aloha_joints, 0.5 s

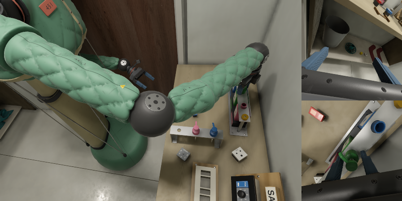R joints 70 25 -90 71 75 -76 -88, 902 -107 954, 0 0 -100, 70 71 0, 43. L joints -39 -4 1 113 63 -30 123, 397 129 756, 79 -43 -44, -31 -89 33, 110. Torso joints 919. Base. Camera 640 -683 1693, -19 57 -80, 98 8 -17
[-0.678, -0.071, 0.009, 1.964, 1.107, -0.528, 2.153, 1.00, 1.224, 0.440, -1.577, 1.243, 1.313, -1.322, -1.529, 0.39, 0.919, 0.000, 0.000, 0.000]

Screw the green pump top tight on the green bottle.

[-0.678, -0.071, 0.009, 1.964, 1.107, -0.528, 2.153, 1.00, 1.221, 0.440, -1.572, 1.243, 1.309, -1.325, -1.478, 0.23, 0.919, 0.000, 0.000, 0.000]
